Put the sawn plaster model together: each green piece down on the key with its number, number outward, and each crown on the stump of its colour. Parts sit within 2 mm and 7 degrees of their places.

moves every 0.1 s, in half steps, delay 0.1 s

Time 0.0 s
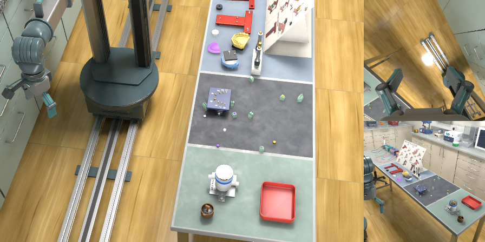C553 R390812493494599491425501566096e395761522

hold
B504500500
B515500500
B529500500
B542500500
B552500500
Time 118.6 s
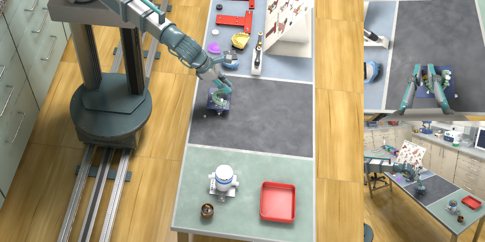C553 R539860553562578493489500401016e486814575

R499490499
R497478497499498501500
R488462487497494511500
R474452475495490524505
R461454462492484535500
R453462454492480544500
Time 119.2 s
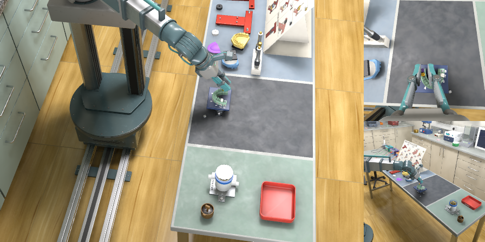C553 R536854550555583494494497400017e487805571

R447474448493476548500
R446484447496474551500
R443498447498472552500
R444514448499472551500
R449540452501476544500
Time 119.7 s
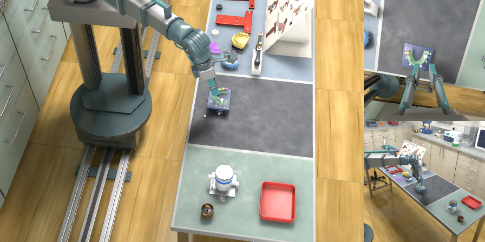C553 R525849540526597497512494401021e494796560

R458566460502480537500
R472582474501486527500
R485582484501492516500
R494566494
R497546497500498503500
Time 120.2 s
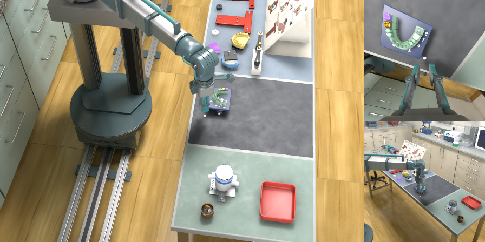C553 R517863532501600500527500404021e500806551

R500526500
hold
hold
hold
R500506500
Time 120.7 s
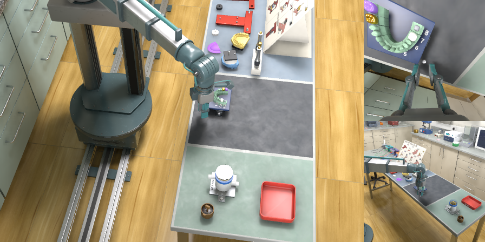C553 R517869532499600500528500404021e500811551

R501512501500502497500
R500522500
R499528501
R500526500500500500500
R500520500
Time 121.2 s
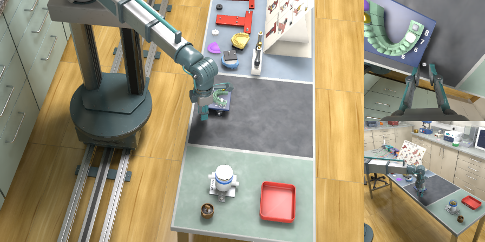C553 R516873532501600500527500404021e500814551

hold
hold
hold
R500500500500500500489
hold
hold
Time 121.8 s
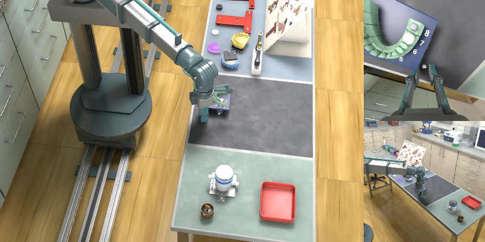C553 R517875532500600500527500404020e500816551

hold
hold
R500500500500500500497
hold
hold
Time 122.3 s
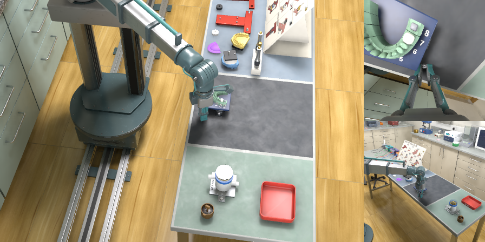C553 R517875532500600500527500404010e500816551

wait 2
R500490500
R501476501
R501454501500498500500
R501434501500496500500
R504414501500486500500
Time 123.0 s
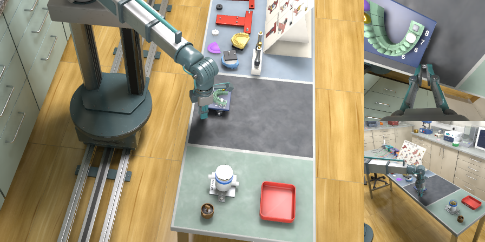C553 R517871532500600500528500404010e500813551

R507406502500474500500
R515408505500450500500
R520418506500428500500
R527438508500410500500
R528460509500400500500
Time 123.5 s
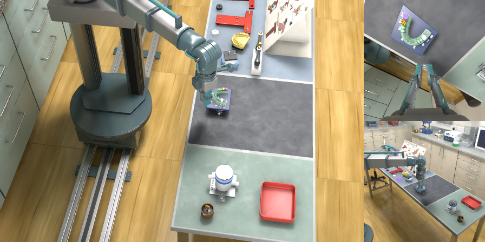C553 R519850533501600500558500419010e503794552

R531480509500396500500
R530494510500394500500
R530506510499394501500
R530514510499394501500
R531520509500394500500
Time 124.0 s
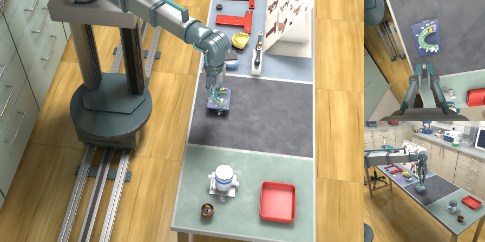C553 R525847535500600500597500477010e508792553

R531522509500392500500
R531522509500392500500
R531522509500392500500
R531524509500394500500
R530526510500396500500
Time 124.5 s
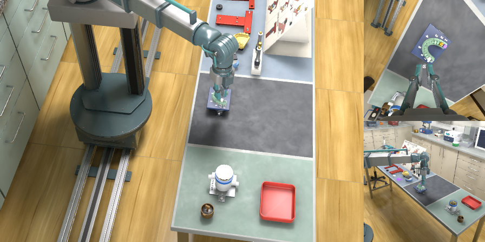C553 R532851537500600500583500556010e514796554

R527528510500400500500
R525528509500410500500
R518526505500434500500
R511520503500460500500
R504512501
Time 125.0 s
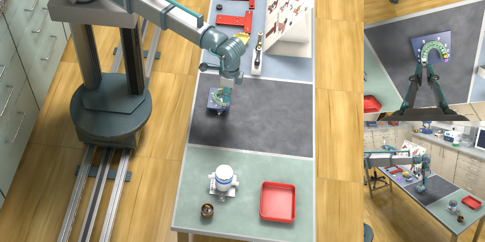C553 R538857539500600500526500597010e519801556

R501506501
hold
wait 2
R499500499
R497500500
R497502500
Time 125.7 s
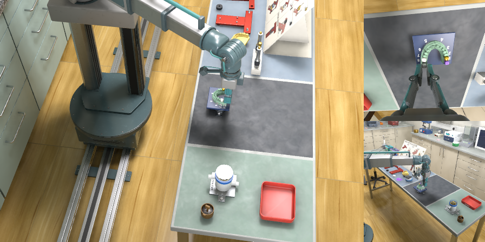C553 R539859539500600500518500598010e520803556

hold
R499506499
R499508499
R500510500
R500508500
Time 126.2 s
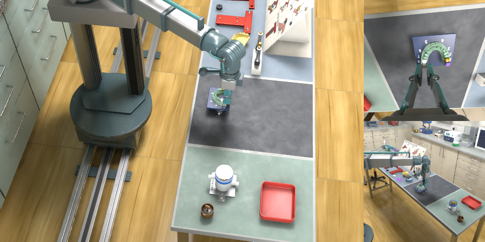C553 R538860539500600500519500598010e520803556

R500506500
R500504500
hold
hold
R500506500500500500506
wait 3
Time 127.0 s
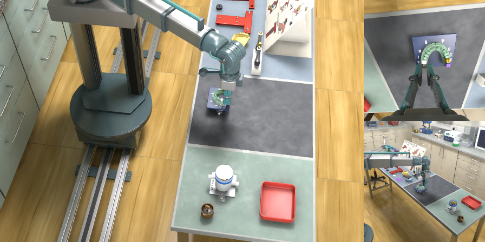C553 R538861539500600500519500598013e520804556

hold
R500498500
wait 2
R500492500
R500480500
R500460500
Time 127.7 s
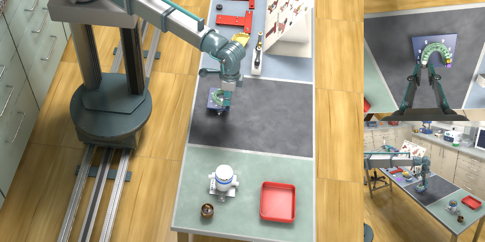C553 R538861539500600500519500598016e520803556

R500444500499500499540
R496436504489500488540
R491434508479500478540
R486440514472500468540
R483450517467500463540
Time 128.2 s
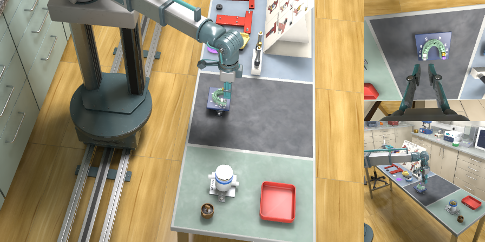C553 R538849540506600494519504598023e516795559

R481458515465500461540
R481462515464500460540
R483462514465500461534
R486466514468500464500
R488474511475500471500
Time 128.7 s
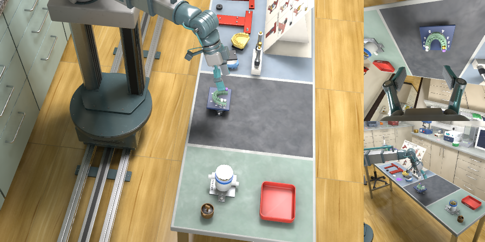C553 R534840543534589470523524594090e496792577

R491482508483500480500
hold
R499496501496500496500
hold
hold
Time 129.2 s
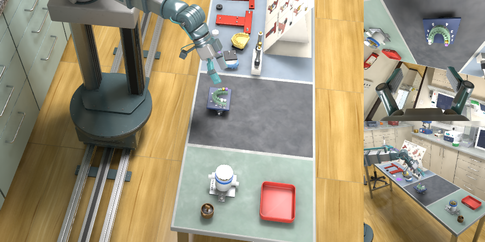C553 R532836545546579459527531591096e488793584

hold
hold
hold
hold
hold
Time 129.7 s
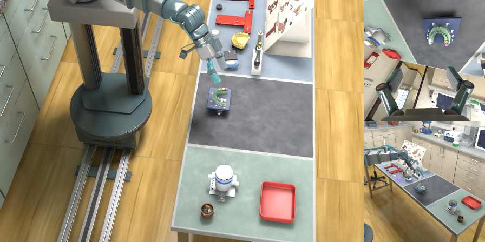C553 R532836545546579459527532591096e487793585

hold
hold
hold
hold
hold
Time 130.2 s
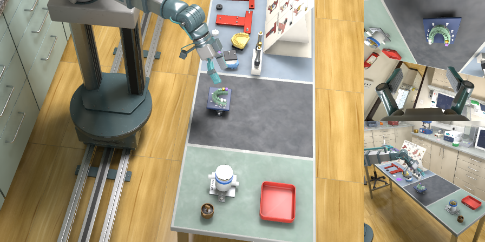C553 R532836545546579459527532591096e487793585

done
